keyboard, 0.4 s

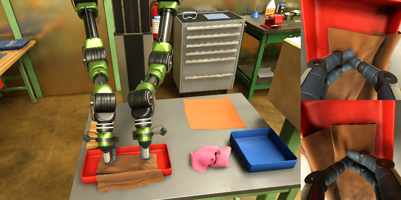R -181 659 602, 0 100 5, 0 -5 100, 0, tips 0 -4 144, 12 3 146, -12 3 146. L -43 660 614, 0 100 0, 13 0 -99, 0, tips 0 5 144, 12 -3 146, -12 -3 146. Base. Camera 1560, -2 54 84, 100 4 0

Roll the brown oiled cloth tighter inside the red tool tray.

R> a1 f2 w6 k1 z9 thumb 0 -9 2 index 0 8 1 middle 0 8 2 L> f2 s1 z13 thumb 0 10 2 index 0 -10 0 middle 0 -10 0
